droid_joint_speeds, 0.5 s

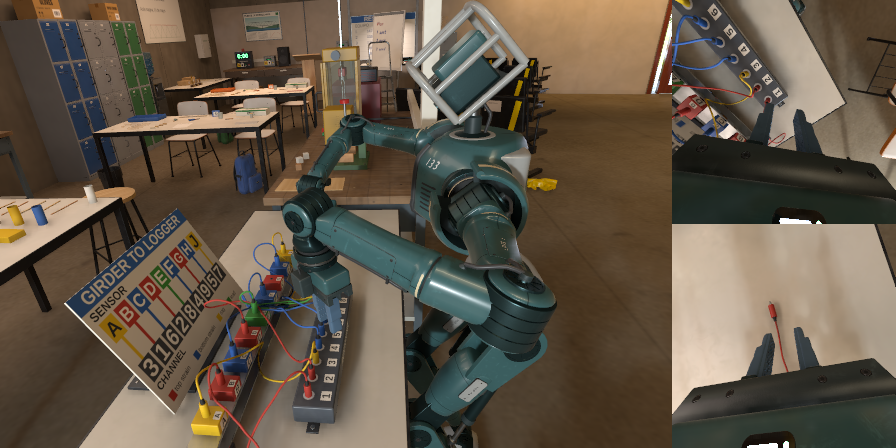R joints 100 27 -112 102 88 -102 -13, 428 -195 110, -4 -52 -85, -100 7 1, 29. L joints 140 89 -123 116 -76 107 -110, 322 407 225, -7 -6 -100, -64 77 0, 29. Torso joints 368. Base. Camera 216 967 672, 13 -90 -42, -99 -12 -6

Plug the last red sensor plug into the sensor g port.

[-0.14, -0.04, -0.19, -0.04, -0.29, 0.07, -0.13, 0.74, 0.00, 0.00, 0.00, 0.00, 0.00, 0.00, 0.00, 0.74, 0.000, 0.000, 0.000, 0.000]
